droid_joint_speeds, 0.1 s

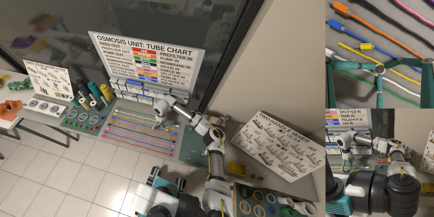R joints 79 -2 -83 71 -106 92 157, 491 189 -29, 0 0 -100, -9 100 0, 27, tips 0 -19 164, 17 10 166, -18 10 165. Torso joints 311. Base. Camera 95 19 974, 47 19 -86, 36 -93 0

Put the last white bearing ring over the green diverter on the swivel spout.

[0.05, 0.01, 0.03, 0.04, 0.04, 0.06, 0.02, 0.93, 0.000, 0.000, 0.000, 0.000, 0.000, 0.000, 0.000, 0.000, 0.000, 0.000, 0.000, 0.000, 0.00]
